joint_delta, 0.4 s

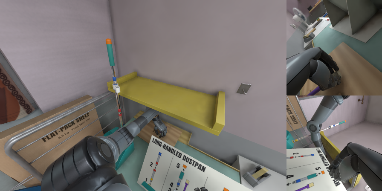R joints 56 67 -108 130 -93 -44 119, 328 40 1071, 61 60 -52, -3 67 74, 0, tips 15 38 123, 24 49 124, 6 50 124, -13 51 121. L joints 26 34 2 58 69 -92 -94, 549 393 862, 1 -1 -100, -12 99 -1, 15, tips 16 -28 123, 25 -59 125, 6 -60 124, -14 -58 121. Torso joints 776. Head 50 31. Camera 109 69 1554, 55 66 -52, 77 -64 0

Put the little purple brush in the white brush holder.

R500500500500500500500501t500503499i500502500m500500500r500500500 L487511515561508468541485t501487497i499509497m500505498r500502499
